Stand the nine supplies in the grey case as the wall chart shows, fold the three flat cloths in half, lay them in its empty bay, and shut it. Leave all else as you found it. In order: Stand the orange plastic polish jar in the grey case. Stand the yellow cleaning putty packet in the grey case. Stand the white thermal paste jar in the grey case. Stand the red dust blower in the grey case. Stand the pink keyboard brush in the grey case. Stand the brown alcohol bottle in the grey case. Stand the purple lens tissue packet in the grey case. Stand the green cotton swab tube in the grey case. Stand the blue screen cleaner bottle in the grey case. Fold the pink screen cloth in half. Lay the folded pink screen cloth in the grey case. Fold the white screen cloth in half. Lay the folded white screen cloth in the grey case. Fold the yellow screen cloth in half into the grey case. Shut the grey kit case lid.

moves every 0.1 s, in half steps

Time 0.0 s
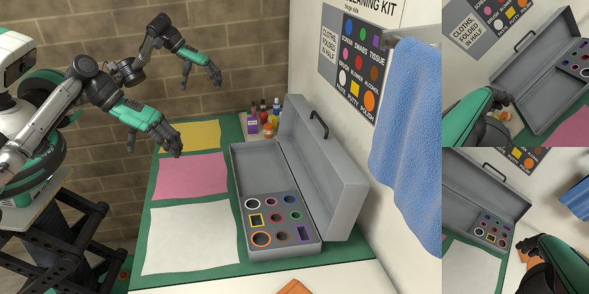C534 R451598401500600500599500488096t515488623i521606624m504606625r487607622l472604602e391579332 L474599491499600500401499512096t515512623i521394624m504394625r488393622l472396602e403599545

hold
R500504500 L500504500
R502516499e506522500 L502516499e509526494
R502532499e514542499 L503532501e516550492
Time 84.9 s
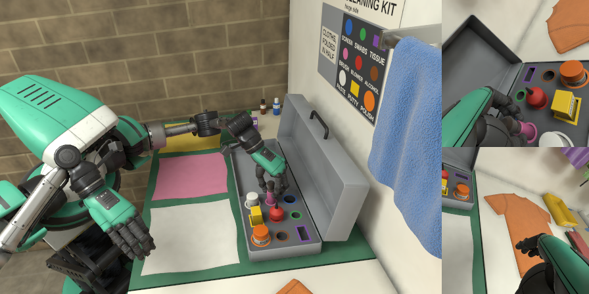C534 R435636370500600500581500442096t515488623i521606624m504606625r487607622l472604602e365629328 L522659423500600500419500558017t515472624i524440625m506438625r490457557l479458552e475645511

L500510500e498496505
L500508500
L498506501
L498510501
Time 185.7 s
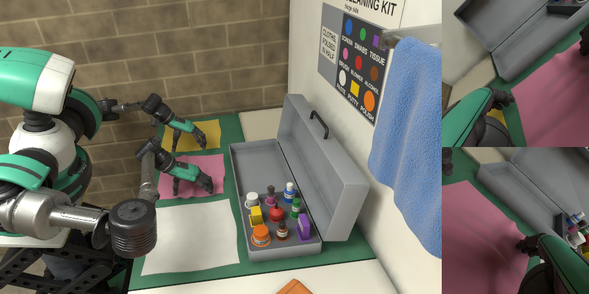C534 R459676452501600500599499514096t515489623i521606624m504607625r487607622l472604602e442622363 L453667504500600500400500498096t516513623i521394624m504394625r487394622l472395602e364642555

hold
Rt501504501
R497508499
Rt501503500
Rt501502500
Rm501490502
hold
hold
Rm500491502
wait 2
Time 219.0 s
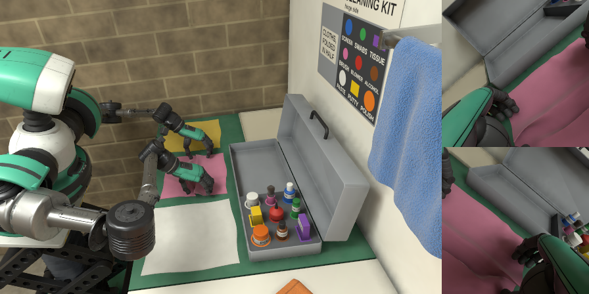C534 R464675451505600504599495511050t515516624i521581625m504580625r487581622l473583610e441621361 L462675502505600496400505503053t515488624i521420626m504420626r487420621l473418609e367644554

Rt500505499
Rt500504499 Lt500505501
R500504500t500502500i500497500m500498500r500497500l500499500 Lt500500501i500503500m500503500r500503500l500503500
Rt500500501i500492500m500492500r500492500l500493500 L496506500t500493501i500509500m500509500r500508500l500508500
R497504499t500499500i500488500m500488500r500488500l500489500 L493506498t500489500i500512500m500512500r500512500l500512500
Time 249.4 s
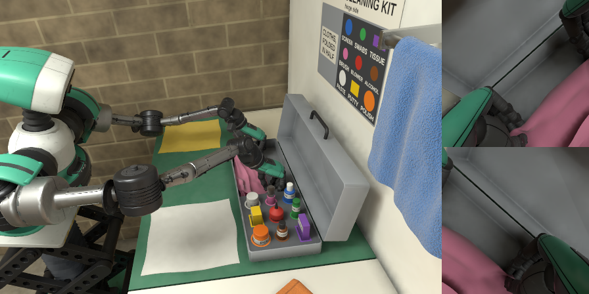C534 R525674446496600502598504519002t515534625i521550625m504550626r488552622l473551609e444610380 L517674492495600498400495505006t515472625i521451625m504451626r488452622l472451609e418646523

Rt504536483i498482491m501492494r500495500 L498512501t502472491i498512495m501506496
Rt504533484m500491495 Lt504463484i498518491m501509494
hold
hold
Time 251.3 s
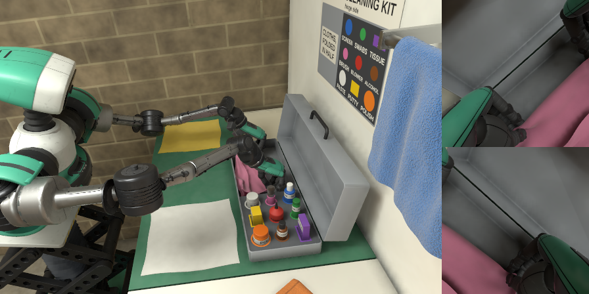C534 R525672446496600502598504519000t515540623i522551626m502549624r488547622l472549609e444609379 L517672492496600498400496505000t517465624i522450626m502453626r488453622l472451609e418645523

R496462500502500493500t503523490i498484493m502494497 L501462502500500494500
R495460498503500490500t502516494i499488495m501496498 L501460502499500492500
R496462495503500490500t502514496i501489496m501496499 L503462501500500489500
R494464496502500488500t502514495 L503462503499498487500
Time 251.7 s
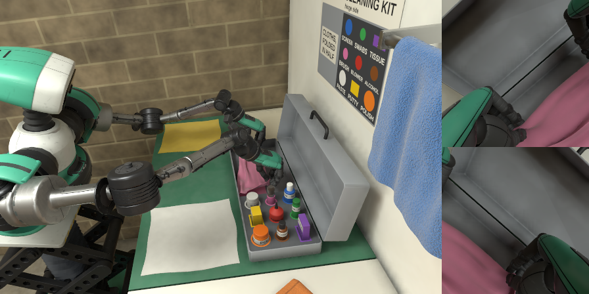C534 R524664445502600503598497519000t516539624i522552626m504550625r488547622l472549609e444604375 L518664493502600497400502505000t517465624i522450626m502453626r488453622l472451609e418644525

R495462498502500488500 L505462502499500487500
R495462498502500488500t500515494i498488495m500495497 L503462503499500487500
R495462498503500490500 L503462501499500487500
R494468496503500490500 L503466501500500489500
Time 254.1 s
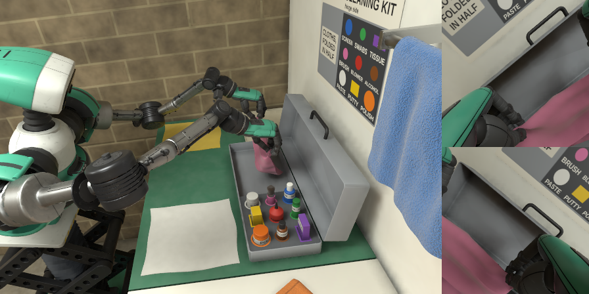C534 R525636446526596508595473518000t516539624i522551626m503549626r488547622l472549609e441592367 L522636493527596497404527504000t517465624i522450626m502453626r488453622l472451609e419639527

R512448502501500491500 L511448500500500489500
R512448502501500491500m500495497 L511446500501500491500
R512450502501500491500 L512448502499500492500e513474499
R513448501503500490500 L513448501498500490500
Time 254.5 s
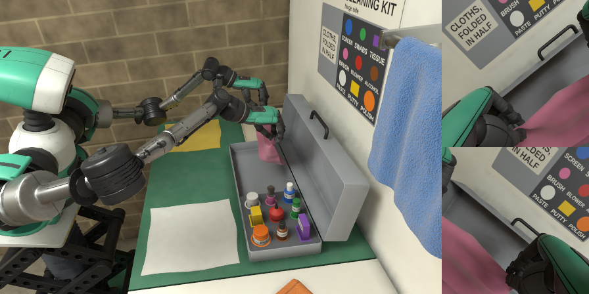C534 R528624446533594509592466517000t516539624i521550625m503549625r488547622l472549609e440589368 L525624494534594496406534503000t517465624i522450626m502453626r488453622l472451609e421635526

R513448501503500490500 L513450501500500489500
R513456501502500493500 L513454499501500491500
R513462499502500493500 L512462502500500494500
R511472500 L510470503500500494500
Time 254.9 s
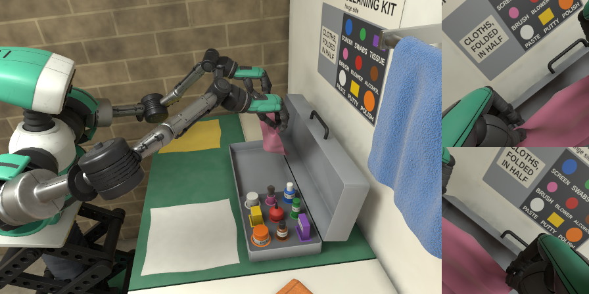C534 R531615446538592510590461517000t516539625i521550625m503549625r488547622l472549609e439586369 L528615494539592496408539503000t517464624i522450626m502453626r488453622l472451609e424631525

R506480500500500496500 L507480502
R504490500 L504488500
hold
hold
hold
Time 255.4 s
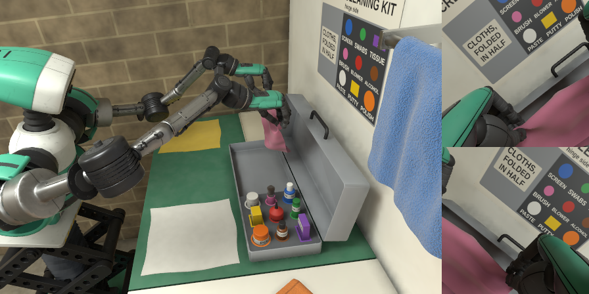C534 R532613446539592510590460517000t516539625i521550625m503549625r488547622l472549609e439586370 L529613494540591496409541504000t517464624i522450626m502453626r488453622l472451609e424629524

hold
hold
R497498499
hold
R497498499
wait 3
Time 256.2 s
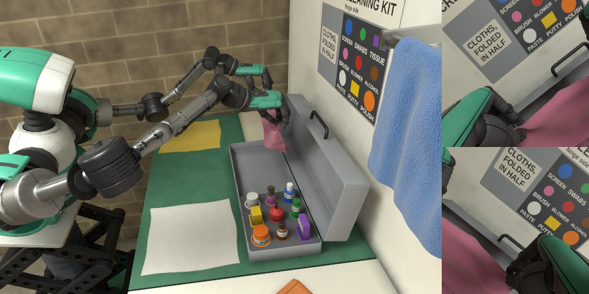C534 R532613446539592510590460517000t516539625i521550625m503549625r488547622l472549609e439586369 L529613494540591496409541503000t517464624i522450626m502453626r488453622l472451609e424629524

R496500495501502502500 L500500494
R492504490500502504500 L501500487500502504500
R488506485498502507500 L502500478500504506500
R484508481499502509500 L504500473501506508500
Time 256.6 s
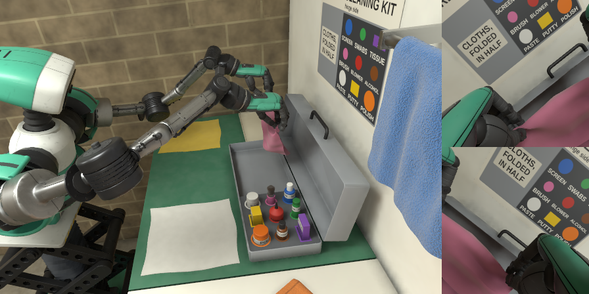C534 R530615444536593509592463516000t516539625i521550625m503549625r488547622l472549609e439586368 L529614491538593496408538505000t517464624i522450626m502453626r488453622l472451609e426628523

R480510476497504510500 L506502465503508512500
R476512473498504512500 L505502459503508514500
R476512473497504514500 L506502457503508514500
R477512470497504514500 L506502457503510512500
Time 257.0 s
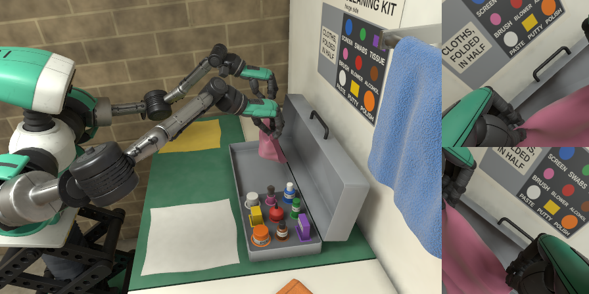C534 R525617439528596507595471513000t516539624i521550626m503549625r488547622l472549609e438585363 L530614483528596496405528511000t517465624i522450626m502453626r488453622l472451609e429624517

R476512473497504514500 L507502458503510512500
R476514471497504514500 L507502458501508513500
R476512471497504514500 L506504457501508514500
R477512470497504514500e493494483 L505504457503510514500
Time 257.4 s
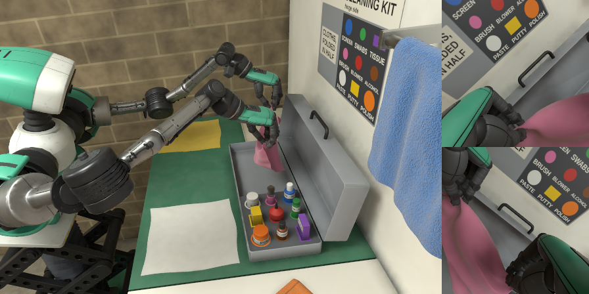C534 R520620432519598504598481511000t516539624i521550626m503549625r488547622l472549609e437585359 L531615474518598495403519518000t517465624i522450626m502453626r488453622l472451609e433619510

R476514473498504516500e490494480 L505502457503510514500
R476514473497504514500 L505502459503508512500
R479514474498504512500 L507504463503508512500
R483510479498504512500 L507502469502506510500
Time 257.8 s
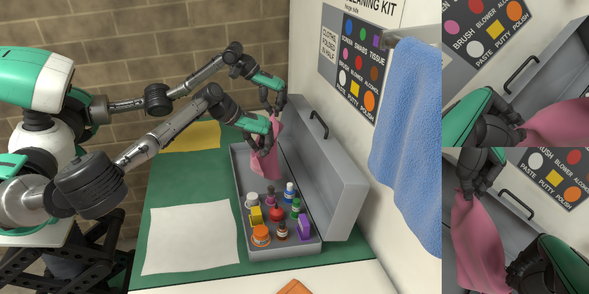C534 R515623427510599503599490508000t516539624i521550626m503549625r488547622l472549609e435584355 L532616466509600497403509524000t517465624i522450626m502453626r488453622l472451609e435612501

R487506484499502509500 L504500477500504506500
R489504489498500507500 L502500484500504504500
L501500491501502502500
hold
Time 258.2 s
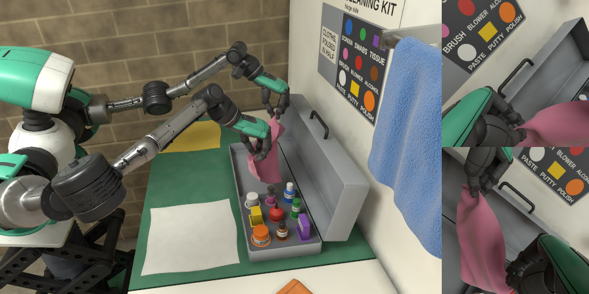C534 R513624425506600502599494508000t516539624i521550626m503549625r488547622l472549609e435585353 L533617463506600497404506526000t517465624i522450626m502453626r488453622l472451609e436608496

hold
hold
hold
L498498501
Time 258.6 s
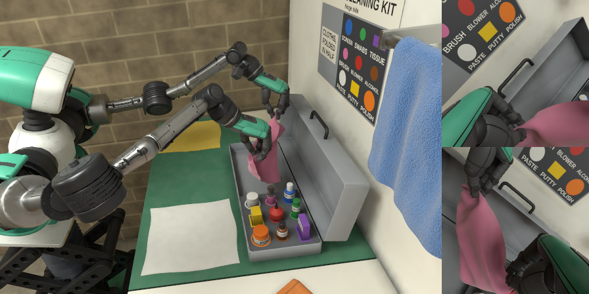C534 R513624425506600502600494508000t516539624i521550626m503549625r488547622l472549609e435585354 L533617463506600497404507526000t517465624i522450626m502453626r488453622l472451609e436608496

hold
hold
hold
hold
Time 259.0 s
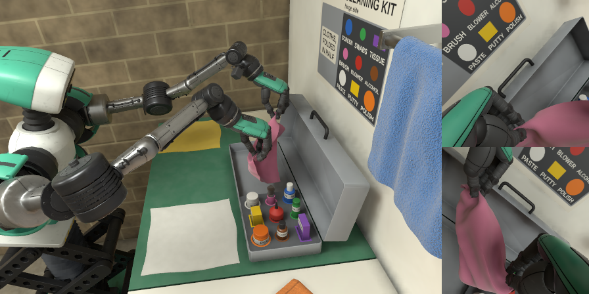C534 R513624425506600502600494508000t516539624i521550626m503549625r488547622l472549609e435585354 L532617463506600497404507526000t517465624i522450626m502453626r488453622l472451609e436608497

hold
hold
hold
hold
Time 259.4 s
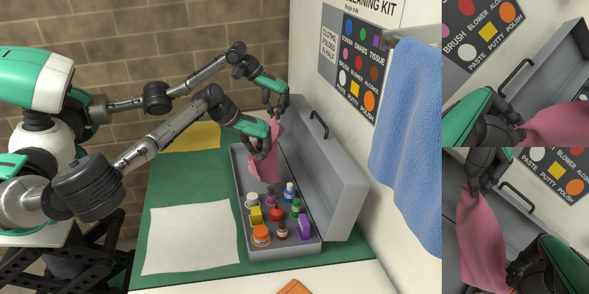C534 R513624425506600502600494508000t516539624i521551626m503549625r488547622l472549609e435585354 L532617463506600497404507526000t517465624i522450626m502453626r488453622l472451609e436608497

hold
R500504500 L500504500
R503510501 L503512501
R505518502 L503520503
R505522502 L503526503
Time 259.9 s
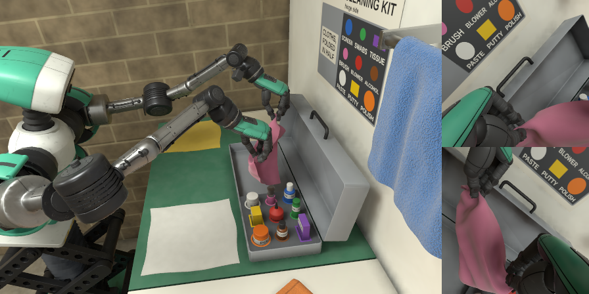C534 R514626425506600502599494508000t516539624i521551626m503549625r488547622l472549609e435585354 L533619463506600497404507526000t517465624i522450626m502453626r488453622l472451609e436610497

R508528503 L504534505
R509532505 L504538505
R507532506 L500538506
R500530506 L493534509
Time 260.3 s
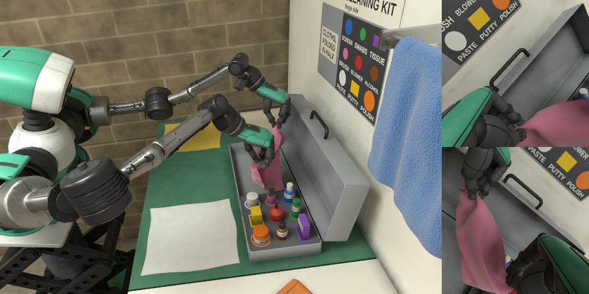C534 R516633426506600502600494508000t516539624i521551626m503549625r488547622l472549609e436588355 L534626464506600497404507526000t517465624i522450626m502453626r488453622l472451609e435615498

R494526507500500496500 L484530515499500498500
R485522510500500494500 L479526517500498494500
R477516511499498492500 L473522519499496492500
R471512514501496491500 L467520520499496492500
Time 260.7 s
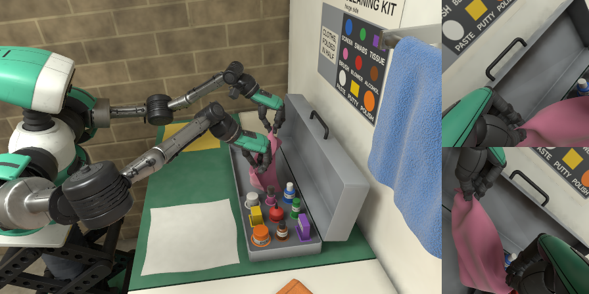C534 R513638428510600502599490509000t516539624i521551626m503549625r488547622l472549609e436589354 L530632467510599497404510525000t517465624i522450626m502453626r488453622l472451609e433624506

R467510513501496491500 L466520522499498492500
R465510514499496492500 L467520520499498492500e473540547
R465508516499496492500 L467520520499496492500
R465510514499496492500 L467520520500496494500
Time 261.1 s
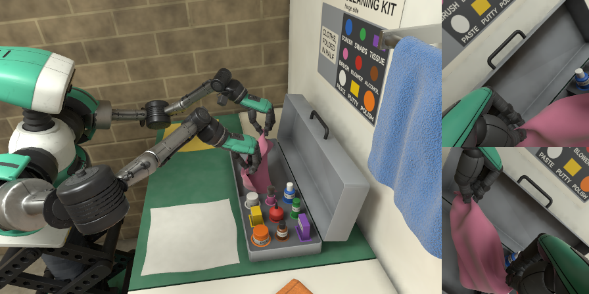C534 R507640431516599502598484511000t516539624i521551626m503549625r488547622l472549609e435589351 L523636472517599497404517522000t517465624i522450626m502453626r488453622l472451609e427634515

R465510514499496492500 L468520521500496494500
R465510514499496492500 L468520521499498492500
R465508514501496491500e497494497 L468522521499498492500
R465508514501496491500 L469522519500496494500
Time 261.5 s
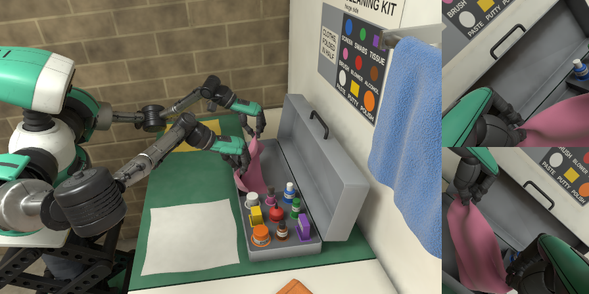C534 R500642434523597502596477514000t516539624i521550626m503549625r488547622l472549609e435589350 L517641476523597496405523520000t517464624i522450626m502453626r488453622l472451609e420641523

R465510514499496492500 L469520519502496493500
R467512513499496492500 L469520519501496491500
R471510514500496494500 L471518520499498492500
R475508512500498494500 L477516518500498494500
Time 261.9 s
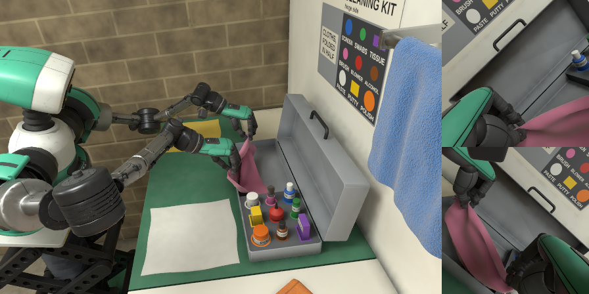C534 R493644437528596503594472517000t516539624i521550626m503549625r488547622l472549609e434589350 L511645480528596497406528518000t517464624i522450626m502453626r488453622l472451609e413646529

R480506508500498496500 L481512512
R484504504 L486508508499498498500
R492502501499500498500
R496500501
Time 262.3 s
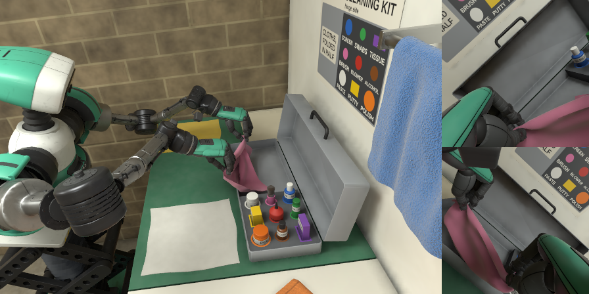C534 R490645438531595503593469518000t516539624i521550626m503549625r488547622l472549609e435589350 L508647482530595497406531516000t517464624i522450626m502453626r488453622l472451609e409648531

hold
hold
hold
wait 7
R503500501501496502500 L499502503500498500500
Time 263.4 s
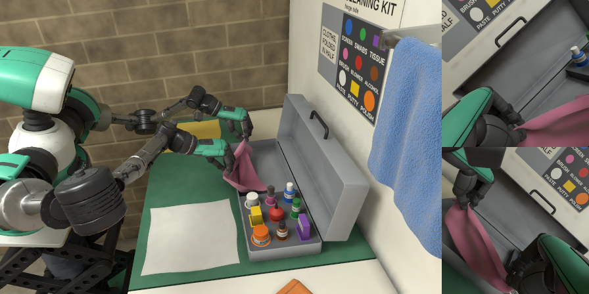C534 R490645439531595503593469518000t516539624i521550626m503549625r488547622l472549609e435589350 L508647482530595497406530516000t517464624i522450626m502453626r488453622l472451609e409648531

R508502503501494502500 L498506505501496502500
R513504506500490504500t501518493i499487495m501495497 L497512508501492502500
R518504508498486505500t501517494i499488495m501495498 L497516510499488503500
R523504510500484504500t501518493i498487495 L496520512500486504500
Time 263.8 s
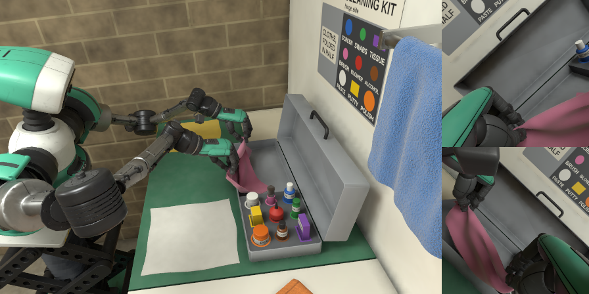C534 R494646440528596504593472526000t516539625i522550626m504549626r488547622l472549609e435590350 L507650484529596499405529510000t517464624i522450626m502453626r488453622l472451609e409649531

R527506513500480506500t501517494i498488495 L496522512500486504500
R529508512500480506500t501519493i498487495m501495497 L496522512500484504500
R529508512498480507500 L496524512500484506500
R527508513498478507500t501522491i498485494m501494497 L496524512500484506500
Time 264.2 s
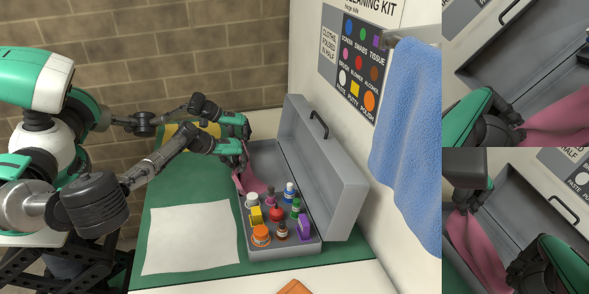C534 R499648443522597507589477539000t515539624i520551626m504549625r488547622l472549609e436591351 L507655487525597502403525499000t517464624i522450626m502452626r488453622l472451609e408650531

R527508513500480506500t501517494i499488495m500495498 L497524514500484506500
R524512508t502520492i501486494m501494497 L498522512500484504500
R523518504502500499500t501519493i502487495m501495497 L500520511500484504500
R522522502501506497500t500517493i499488495m501496497 L508516510
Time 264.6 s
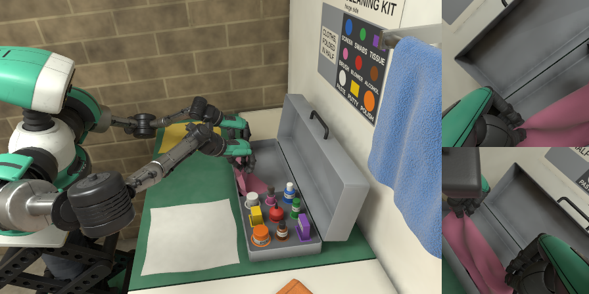C534 R504651444519598509587479544000t517539625i521551626m504549626r488547622l472549609e437593353 L506659489521598504403522488000t517464624i522450626m502452626r488453622l472451609e408652529

R522522500500508496500m500495497 L514512507502500499500
R522522500500508496500t500517494 L519506505500508496500
R521522498502508495500 L524504506500510496500
R519522499502508495500 L527504504502510495500
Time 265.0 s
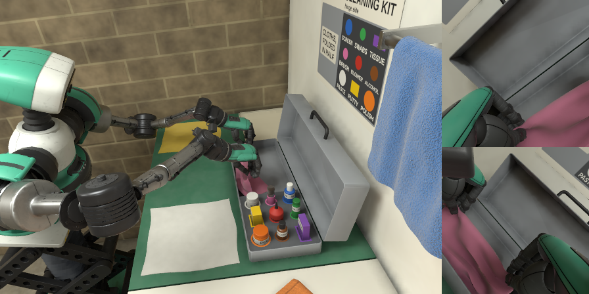C534 R509656444523597508589476539000t517539625i520552626m504549626r488547622l472549609e439596355 L511661490523597504403524493000t517464624i522450626m502452626r488453622l472451609e408652529

R519524499500508496500 L527504502502510495500
R519520499500506496500e506506515 L524502501500508496500
R515516500501506497500 L520502503500506496500
R513510499 L514502503500506496500
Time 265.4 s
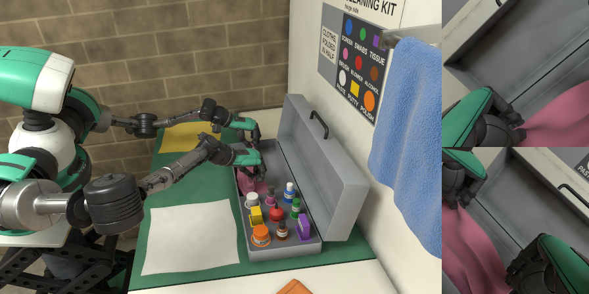C534 R513660444525596508590474535000t517539625i520552626m504549626r488547622l472549609e440598358 L516662491526596503404526499000t517464624i522450626m502452626r488453622l472451609e410651528

R506508500499504498500 L509502501
R504504500 L504500500
hold
L500498500
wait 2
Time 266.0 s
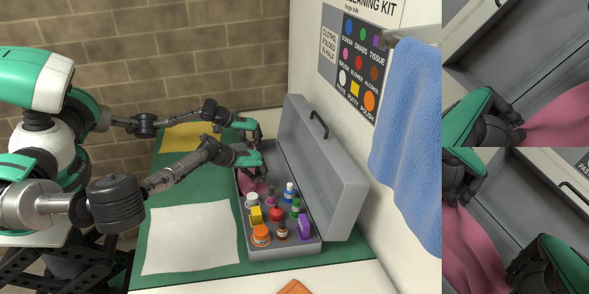C534 R514661444526596507590473534000t517539625i520552626m504549626r488547622l472549609e440599359 L517662491527596503404527500000t517464624i522450626m502452626r488453622l472451609e410651528

R502502499502502499500 L501502502499504498500
R505506502501504497500 L503504503501506497500
R509510505500506496500 L507508506500506496500
R512512508500506496500 L509510505500508494500
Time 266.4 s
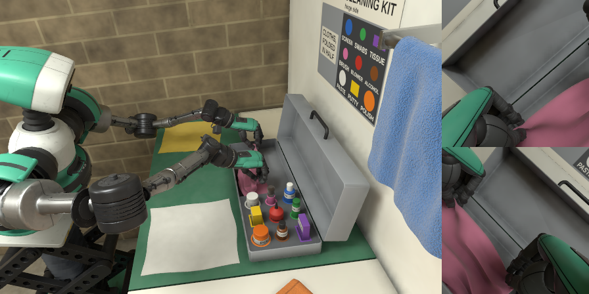C534 R515662445528596507591471531000t517539625i520552626m504549626r488547622l472549609e441600360 L518663491530596502405529504000t517464624i522450626m502452626r488453622l472451609e409651529

R514514507502508495500 L509512507500510494500
R514514507502508493500 L509512507502510493500
R511514506502508493500 L509512507502508493500
R512516504502508493500 L508512503500506494500
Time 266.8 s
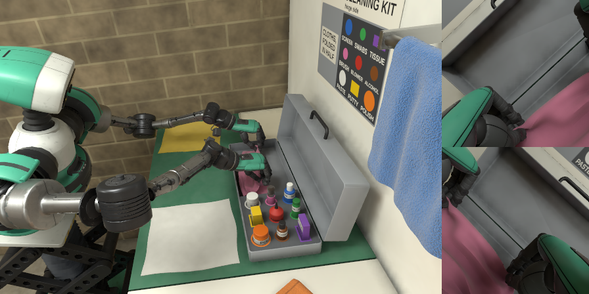C534 R518665446533594506591467525000t517539625i520552626m504549626r488547622l472549609e442603363 L521666493534594500406534510000t517464624i522450626m502452626r488453622l472451609e407652530

R512516504501506491500 L508514503501504491500
R510518503500502489500 L507516502500502489500
R507516502500500489500 L504512500501500491500
R504510500501500491500 L502508499500500494500
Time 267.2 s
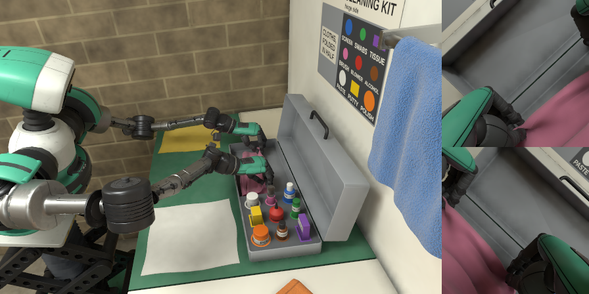C534 R521668447539592506589461524000t517539625i520552626m504549626r488547622l472549609e443607365 L522669493540592500409539511000t517464624i522450626m502452626r488453622l472451609e406654530

R502506499 L502504499
hold
hold
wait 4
R498500501500500504500
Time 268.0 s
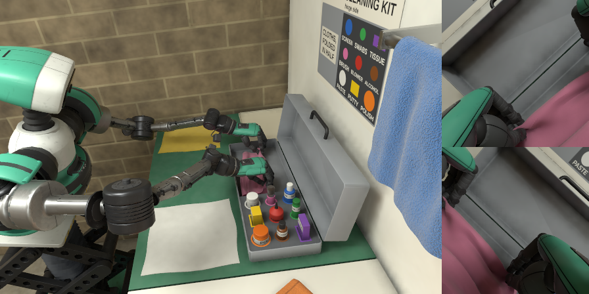C534 R521669447540591506588460524000t517539625i520552626m504549626r488547622l472549609e443608365 L522669493540592500409540511000t517464624i522450626m502452626r488453622l472451609e405654530

R496500500498500512500
R494500500498500518500
R494502500498500522500
R493504498497500525500
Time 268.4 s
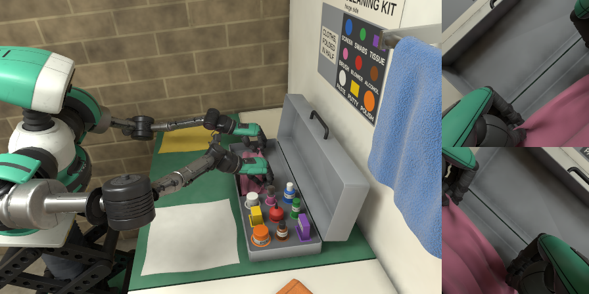C534 R519670447527596504593472524000t517539625i520552626m504549626r488547622l472549609e443606366 L522669493540591500409540511000t517464624i522450626m502452626r488453622l472451609e405654530

R493504498498500527500
R496506500498500527500
R498510501499500524500
R500512500499500520500
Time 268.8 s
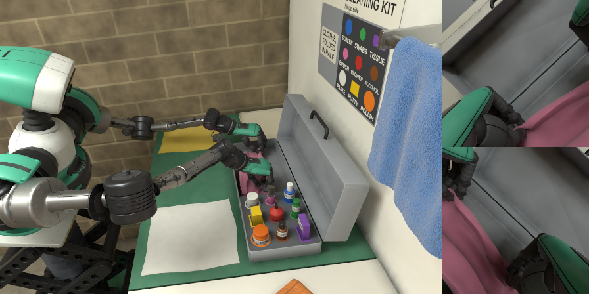C534 R518672446510599503596490524000t517539625i520552626m504549626r488547622l472549609e443605369 L522669493540591500409540511000t517464624i522450626m502452626r488453622l472451609e405654530

R501508497500500515500
R499504498499500509500
hold
hold
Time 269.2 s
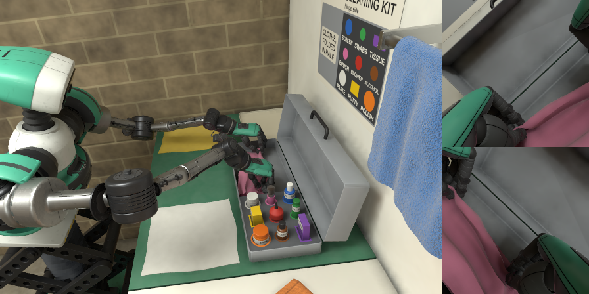C534 R517673446504600503597495524000t517539625i520552626m504549626r488547622l472549609e443606371 L522669493540591500409540511000t517464624i522450626m502452626r488453622l472451609e405654530

Rt501520492i500484494m501494497
Rt501524489i499482492m501493496
R500502500t501527487i497480491m501492495
Rt498520492i494486494m500495498
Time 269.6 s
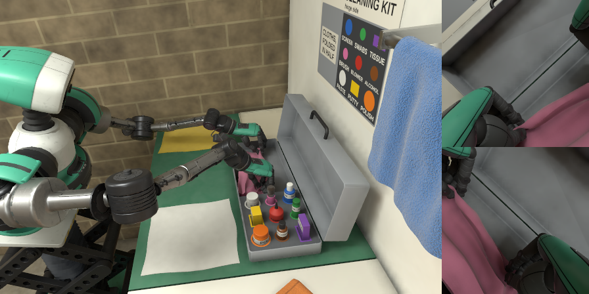C534 R517673446504600503597495524000t518540624i522551626m505547625r488547622l472549609e443606371 L522669493540591500409540511000t517464624i522450626m502452626r488453622l472451609e405654530

R500502500t499521492i496485494m500495498
Rt501524489i499482492m500495497
Rt501527487i499480491m501494496
R500504500t501530485i497479490m501493496
Rt502532483i498476489m501492496
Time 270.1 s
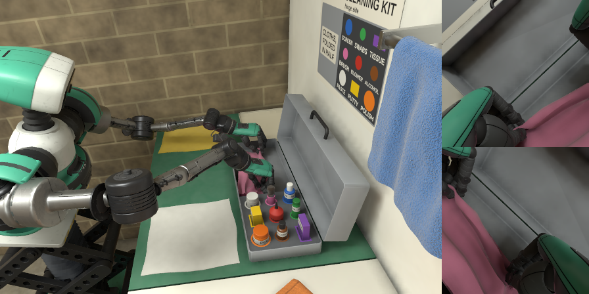C534 R517673446504600503597495524000t518540624i521552626m504547624r488547622l472549609e443606371 L522669493540591500409540511000t517464624i522450626m502452626r488453622l472451609e405654530

Rt502532483
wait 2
Rt501533483
R504502500
R510502503
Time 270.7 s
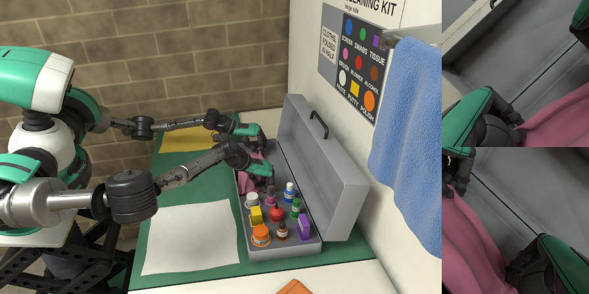C534 R518673446504600503597495524000t518540624i522551626m503545624r488547622l472549609e443606371 L522669493540591500409540511000t517464624i522450626m502452626r488453622l472451609e405654530

R512504502
R512504502
R512502502
R513502501
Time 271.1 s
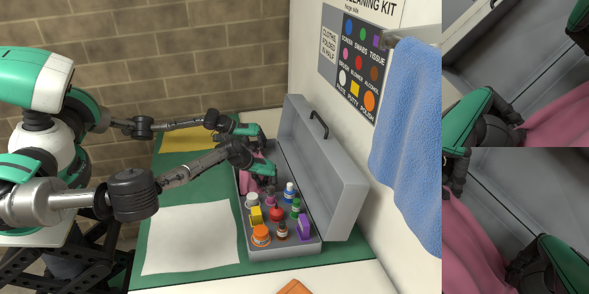C534 R520673447504600503597495524000t518540624i522551626m503545624r488547622l472549609e444607373 L522669493540591500409540511000t517464624i522450626m502452626r488453622l472451609e405654530

R513502501
R513502501
R513502501
R513502501
